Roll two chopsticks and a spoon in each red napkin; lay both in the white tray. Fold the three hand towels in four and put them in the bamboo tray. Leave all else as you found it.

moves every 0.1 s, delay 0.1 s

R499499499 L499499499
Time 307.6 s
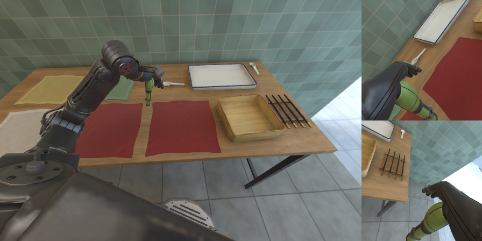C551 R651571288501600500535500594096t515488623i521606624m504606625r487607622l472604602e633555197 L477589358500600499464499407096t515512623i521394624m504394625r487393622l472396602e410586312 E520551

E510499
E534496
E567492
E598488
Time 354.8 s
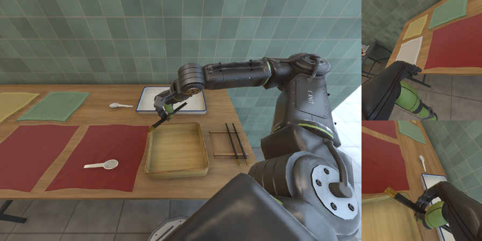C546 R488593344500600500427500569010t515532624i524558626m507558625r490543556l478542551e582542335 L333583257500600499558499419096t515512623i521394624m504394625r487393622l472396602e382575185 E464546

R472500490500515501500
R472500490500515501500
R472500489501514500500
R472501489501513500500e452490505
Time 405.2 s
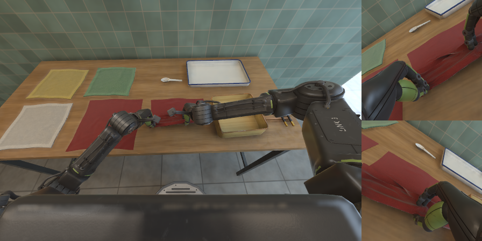C557 R511638338483598494498506600024t515527624i523561624m506571626r490543556l478542551e591565307 L469639334518598497502496400000t515456624i524454624m507450625r490457556l478458551e410615258 E500557

R500497501489500500500 L501494502491500499500
R500498501489500500500 L501494502490500499500
R501497501489500500500 L501495502490499499500
R500497501488500499500 L501495503491499499500
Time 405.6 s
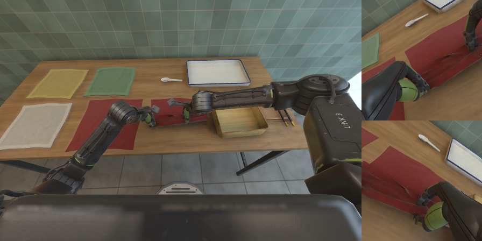C557 R511637338483597480498520598024t515527624i523561624m506571626r490543556l478542551e590562308 L470637334519597484502484401000t515456624i524454624m507449625r490457556l478458551e412614263 E500557

R500498501488500499500 L501495503491500500500
R500498501488500500500 L500496503490500500500
R500498501488500500500e494495503 L500496503490500500500
R500498501489500500500 L500496504491500500500
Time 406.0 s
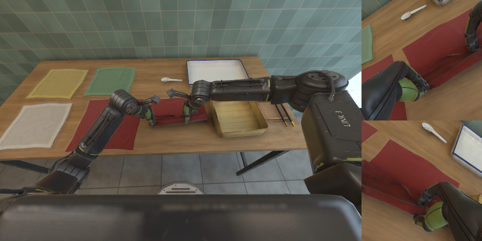C557 R511636339484592463498537593024t515527624i523561624m506571626r490543556l478542551e588560309 L470635335520593470503469405000t515455624i524454624m507449625r490457556l478458551e415613270 E500557

R500498501489500499500 L500497504492500500500
R500498501489500499500 L500497504492500499500
R500499501489500500500 L501497503492500499500
R501499501490500500500 L500497503493500500500
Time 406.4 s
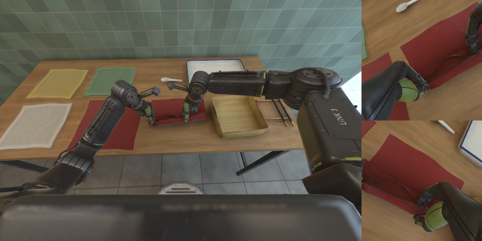C557 R510636339484584449498552586024t515527624i523561624m506571626r490543556l478542551e585560311 L470634336520588458502457410000t515455624i524454624m507449625r490457556l478458551e418611276 E500557

R501499501491500500500 L500498503494500500500
R500500500492500500500 L501498503494500500500e501492511
hold
R500500498498500500500
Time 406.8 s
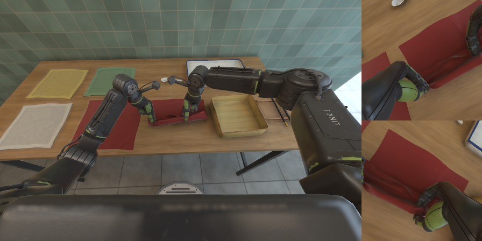C557 R510635340484577438498563578024t515527624i523561624m506571626r490543556l478542551e581562311 L470633338521584449502448415000t515455624i524454624m507449625r490457556l478458551e420608281 E500557

hold
hold
hold
hold
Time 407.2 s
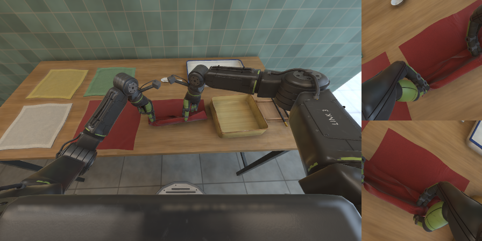C557 R510635340484576437498564577024t515527624i523561624m506571626r490543556l478542551e581562311 L470633338520583448502447415000t515455624i524454624m507449625r490457556l478458551e420608282 E500557

L500499498
R501500496 L500499497 B502500500
R501500493 L500499494 B505500500
R501500492 L501499493 B507500500
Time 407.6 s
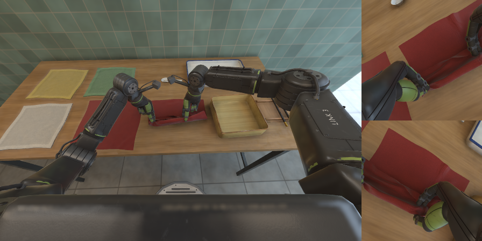C557 R511635340484576437498564577024t515527624i523561624m506571626r490543556l478542551e581562312 L470633337520583449502447415000t515455624i524454624m507449625r490457556l478458551e419608282 E500557

R501500491 L501499491 B509500500
R501500489 L500499488 B511500500
R501500487 L500499487 B513500500
R501501486 L500499486 B514500500
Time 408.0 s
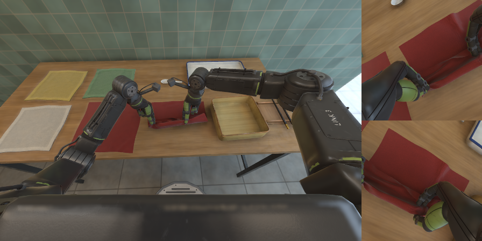C557 R510635336484576437498564577024t515527624i523561624m506570626r490543556l478542551e583562311 L470633334520583449502447415000t515455624i524454624m507449625r490457556l478458551e418609279 E500557

R501501485 L501499485 B514500500
R501500484 L501499484 B515500500
R501500483e504498499 L501499484 B515500499
R501501484500500500500e504497499 L500499484 B515500499
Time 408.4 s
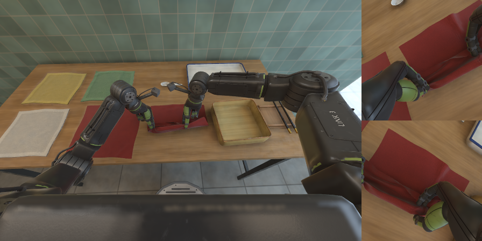C557 R510635329484576437498564577024t515527624i523561624m505570626r490543556l478542551e586561311 L470633327520583449502447415000t515455624i524454624m507449625r490457556l478458551e416611275 E500557

R501500485 L500499484 B515500500
R501500485 L501498485 B514500500
R501501486 L501499487 B513500500
R501501487 L501499488 B512500500
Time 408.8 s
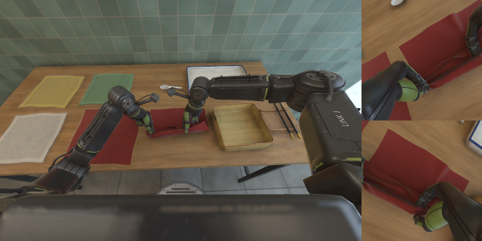C557 R510635323484576437498564577024t515526624i523561624m506570626r490543556l478542551e588561309 L470633321520583449502447415000t515455624i524454624m507449625r490457556l478458551e415612271 E500557

R501501489 L500499489 B510500500
R501500492 L500499491 B508500500
R501500494 L500498493 B506500500
R501501496 L500499496
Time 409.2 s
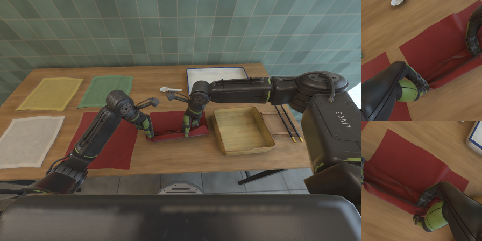C557 R510635318484576437498564577024t515526624i523561624m505570626r490543556l478542551e589561309 L470633316520583449502447415000t515455624i524454624m507449625r490457556l478458551e413613268 E500557

hold
R502500498 L501499498
hold
hold
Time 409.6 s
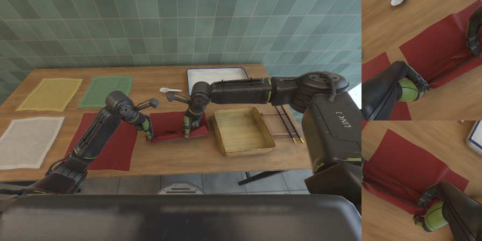C557 R510635318484576437498564577024t515526624i523561624m506570626r490543556l478542551e589561309 L470633316520583449502447415000t515455624i524454624m507449625r490457556l478458551e413613268 E500557

hold
R500499499500500500500
R501499500498500500500 L500499500499500500500
R501499502495500500500 L501498503496500500500e500495509
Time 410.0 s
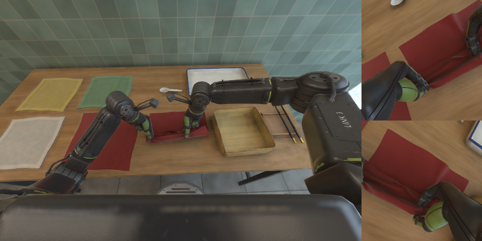C557 R510635318484576437498564577024t515526624i523561624m506570626r490543556l478542551e589561309 L470633316520583449502447415000t515455624i524454624m507449625r490457556l478458551e413613268 E500557

R500498503492500500500 L501497506494500500500e499492514
R500498503490500500500 L500497507494500500500e500492515
R499498503490500500500 L500498507493500499500e501493515
R499498503489499500500 L501498507493500499500e501492515
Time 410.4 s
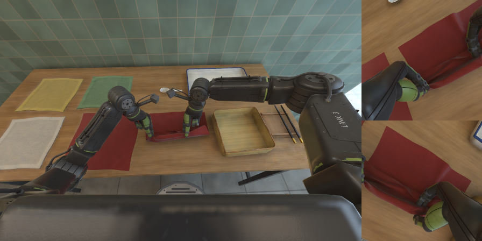C557 R510634319484567428498573568024t515526624i523561624m506570626r490543556l478542551e586563309 L470632318520578441502440420000t515455624i524454624m507449625r490457556l478458551e413610274 E500557

R500498504489499500500 L501498508494500500500e501491514
R500499504489500499500 L500499508494500500500e502491513
R500499504488500499500i500496499 L500500508494500500500e502492512
R500499504489500500500 L501500508495499500500e501492512
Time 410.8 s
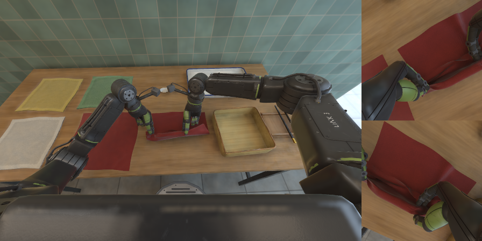C557 R510634321485554417499583555024t515527624i523561624m506570626r490543556l478542551e581565311 L470632322520572433502432427000t515455624i524454624m507449625r490457556l478458551e414606280 E500557

R500499504489500500500 L501500507496499500500e500493511
R500499504490500499500 L500501506497500500500e500493510
R500499504491500499500 L500501506497500500500e501493509
R501499504491500500500 L500501506497500500500e501492508
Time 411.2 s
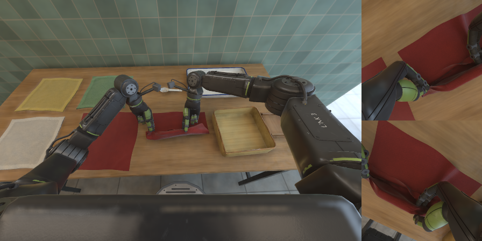C557 R510633323485541410499591541024t515527624i524560624m506571626r490543556l478542551e575568312 L470632325521567429502427431000t515455624i524453624m507449625r490457556l478458551e414603284 E500557

R501500502493500500500m500490496 L501501504e500494506
hold
L500499499500500500500
hold
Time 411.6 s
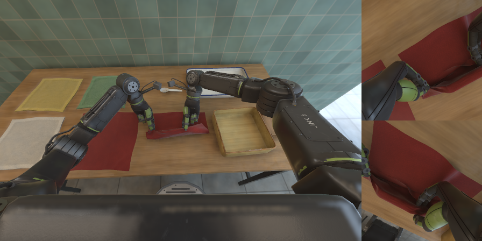C557 R510634324485534407499594534024t515527624i524560624m506571626r490543556l478542551e572570312 L470633326521566428502426433000t515455624i524453624m507449625r490457556l478458551e414601285 E500557

hold
hold
hold
L501499500
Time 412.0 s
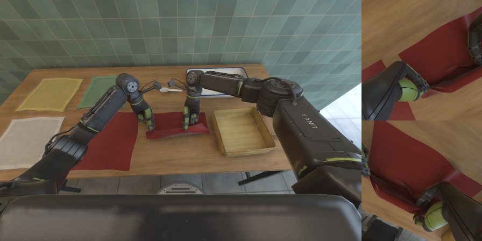C557 R510633324485534407499594534024t515527624i524560624m506571626r490543556l478542551e572569312 L470633326521566428502426433000t515455624i524453624m507449625r490457556l478458551e414601285 E500557

hold
hold
L501499499
hold
hold
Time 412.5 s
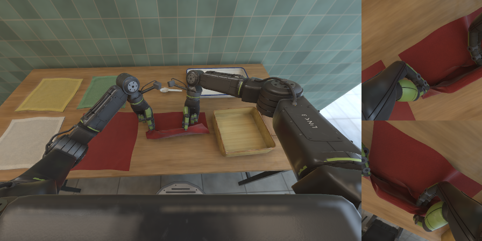C557 R510633324485534407499594534024t515527624i524560624m506571626r490543556l478542551e572569312 L470633327521566428502426433000t515455624i524453624m507449625r490457556l478458551e414601285 E500557

R500498501497500500500t501510498i499500500m500492497r500499502l500499501 L501500501
R500497503495500500500t500502500i500506501m501497499r500499504l500499503 L501501504e499495504
R500498504500500501500t500497500i500509501m501499499r500496507l501498507 L501502505501500500500e496493505
R500499505506500501500t499496500i501509501m501499499r500498507 L500502505503500500500e495494503
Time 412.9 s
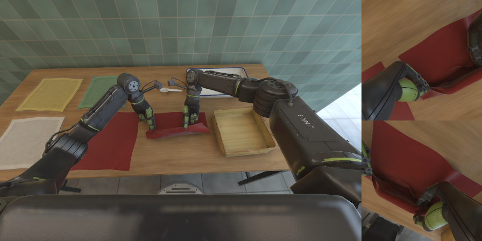C557 R510633325485530406499595531026t516527624i523564625m506571626r490542559l478540553e570570312 L470633328521566428502426433000t515455624i524453624m507449625r490457556l478458551e414601286 E500557

R501498504510500500500t499496500i500506500r500499505 L501501504503500500500e496495502
R501498503512500500500i500502500m500500499r500500502l500500502 L500500503503500500500e496494502
R501499503512500501500t500499500r500500502 L500501502503500500500e495495501
R501500503512500501500i500499500l500500501 L501501502503500500500e496496501
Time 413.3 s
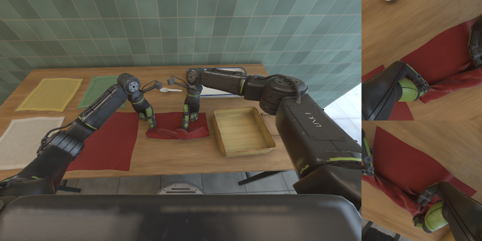C557 R510633327485544412499589545033t515523624i524571625m507570625r490540565l479539559e573567312 L470634330521569430502429430000t515455624i524453624m507449625r490457556l478458551e412598287 E500557

R501500502512500500500t500501500 L501501502503500500500e497497501
R501499502512500500500 L500501501503499500500e498499499
R501500503512500501500 L500501500503499500500
R501500503512500501500 L500500500503500500500
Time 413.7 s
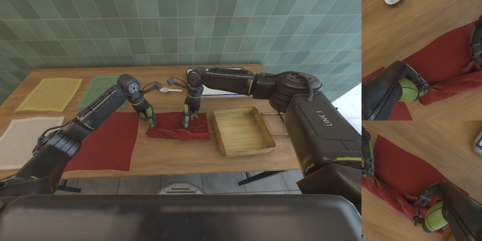C557 R510634329485559421498580560032t515523624i524570625m506570625r490540566l479539559e579564312 L470636331521572434502432427000t515455624i524453624m507449625r490457556l478458551e410597287 E500557

R501500502512500501500 L500500501503500500500
R501499502512500500500 L501500501503500500500
R501500502512500500500 L501500500503500500500
R501500502512500501500 L500500500503500500500
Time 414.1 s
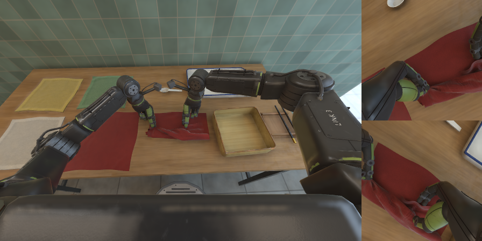C557 R510635331484573433498568574032t515524624i524570625m506570625r490540566l479539559e583562311 L470636332521575437502435424000t515455624i524454624m507449625r490457556l478458551e409597286 E500557

R501500502512500501500 L500500500503500500500
R501500502511500500500 L500500500503500500500
R500500502510500500500e502495500 L500500500503500501500
R501500502510500500500
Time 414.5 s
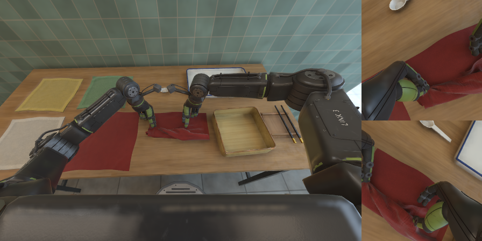C557 R510636333484584448497552585032t515524624i524570625m506570625r490540566l479539559e587559310 L470637333521578441503439421000t515455624i524454624m507449625r490457556l478458551e408598285 E500557

R501500502509500501500 L501500499502500500500
R501500501508500501500 L501500499503500500500
R501499500505500500500
hold
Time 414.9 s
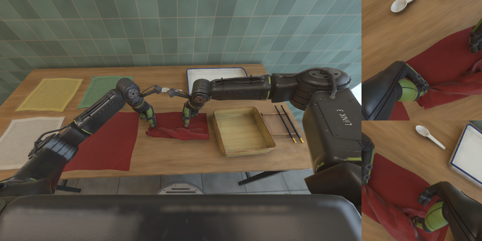C557 R511636334483589457497543590032t515524624i524570625m506570625r490540566l479539559e588559309 L470637333521579443503441419000t515455624i524454624m507449625r490457556l478458551e408598284 E500557

hold
hold
R501495500502500500500 L500495497501500500500
R503490501504500499500 L500492495502501500500
R505488501504500499500 L500491494503501500500
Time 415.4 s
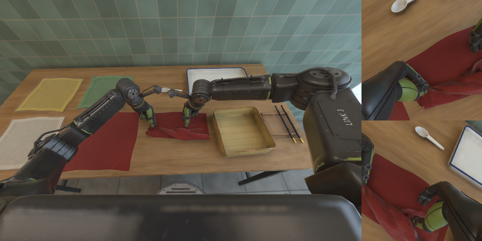C557 R511636334484590459497542591032t515524624i524570625m506570625r490540566l479539559e589558309 L470637332521580443503442419000t515455624i524454624m507449625r490457556l478458551e408598284 E500557

R505488501504500499500 L501491493503500500500
R505489502505500499500 L501491492504500500500
R506491503506499499500 L501492491506500500500
R507493503506499499500 L500494489507500500500
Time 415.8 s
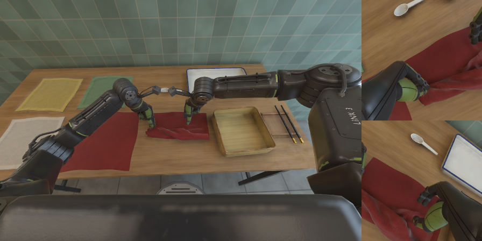C557 R513631336486593466498534594032t515524624i524570625m506570625r490540566l479539559e591555308 L470633330521583449502447415000t515455624i524454624m507449625r490457556l478458551e404597281 E500557

R508495503507500499500e505495498 L500495488507501500500
R509496504508500499500e505493498 L501495486509501501500
R510496504508499499500e506497497 L501496484511500501500
R510496504508500498500 L500496483512500501500
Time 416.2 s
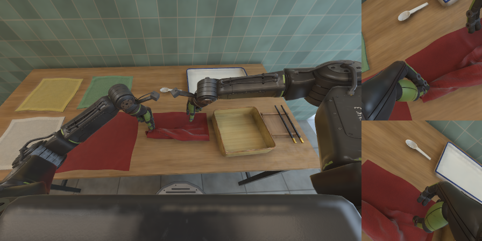C557 R516629338487596475498525597032t515524624i524570625m506570625r490540566l479539559e593553308 L470632326520588458502457410000t515455624i524454624m507449625r490457556l478458551e401598278 E500557

R510498504507500498500 L500497483512501501500
R509498504507499499500 L501498484511501501500
R508499504507500499500 L501499485511500501500
R507500504506500499500 L500501486511500501500
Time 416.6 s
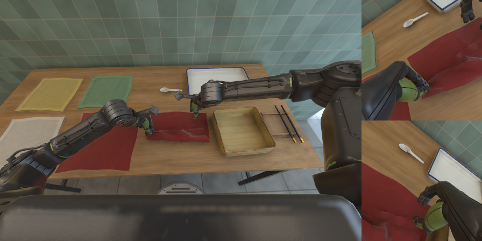C557 R520628341490598485497514599032t515524624i524570625m506570625r490540566l479539559e597552306 L470631320518595474502474404000t515455624i524454624m507449625r490457556l478458551e396598271 E500557

R507500503506500499500 L501504487510500501500
R507500503506500499500 L500505488509500501500
R506501503505500499500 L500506489509501501500
R505501503504500499500 L500507490509500501500
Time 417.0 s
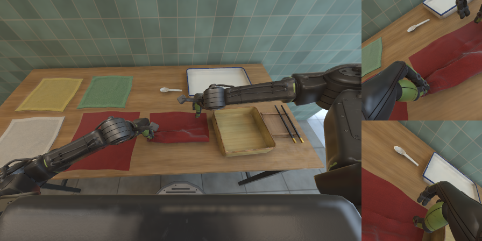C557 R523629343492599495498505600032t515524624i524570625m506570625r490540566l479539559e599554305 L470633315517598490503489401000t515455624i524454624m507449625r490457556l478458551e393599263 E500557

R504501503504500499500 L501506491508500501500
R503500501 L501503494
hold
hold
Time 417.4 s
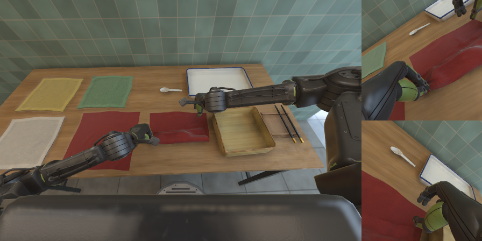C557 R525629345493600500498500600032t515524624i524570625m506570625r490540566l479539559e599555305 L470636312516599500502500400000t515455624i524454624m507449625r490457556l478458551e392600258 E500557

hold
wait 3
R500498499
hold
R500499500
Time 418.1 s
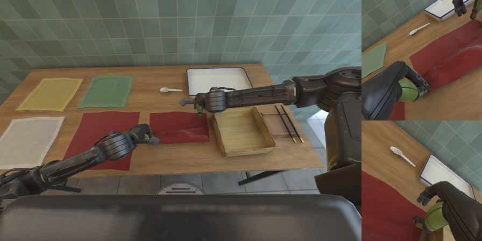C557 R525629345493600500498500600032t515524624i524570625m506570625r490540566l479539559e599555304 L470636312516599500502499400000t515455624i524454624m507449625r490457556l478458551e391600258 E500557

hold
R500499499 Lt503473487
L500500498501500500500t502484492i498504497m499506495r500501502l500501501
L500501497t501504499i500490501m500492499r500501504l501501503
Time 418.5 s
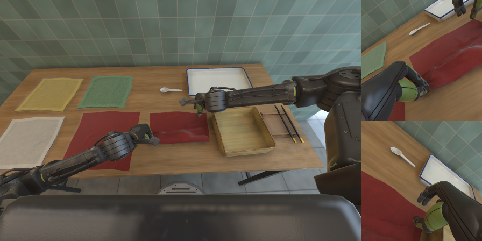C557 R525629345493600500498500600032t515524624i524570625m506570625r490540566l479539559e599555304 L470636312516599500502500400000t515455624i524453624m507449625r490457556l478459551e391600257 E500557

L501501496t500519500i500480501m501483500r501503507l501502507
L501499496t499523501i500482501m500482501r500502507l500501504
L500498497i499487500
L500498497t500507500m499496500r500500502l500500502
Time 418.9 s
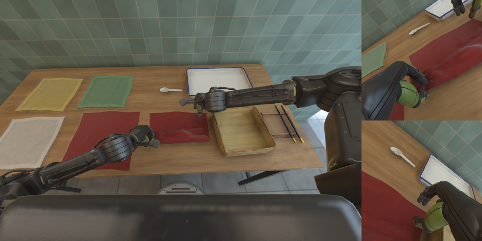C557 R525629345493600500498500600032t515524624i524570625m506570625r490540566l479539559e599555305 L470637311516599501502500400020t515470624i524436626m507434625r490460563l478461557e391601257 E500557

Lt500501500r500500502
Lm500501500
Ll501500501
Ll501500501
L500497500e500497504
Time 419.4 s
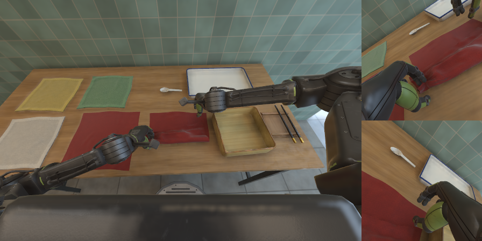C557 R525629345493600500498500600032t515524624i524570625m506570625r490540566l479539559e599555305 L470636310516599501502500400031t515476624i523430625m506430625r490460566l478461559e391600256 E500557

R501500499 L501488501500500501500e501497509
R501502499 L501479503500500502500
R502502500501500500500 L502482507500500502500
R501502500 L502489511500499502500
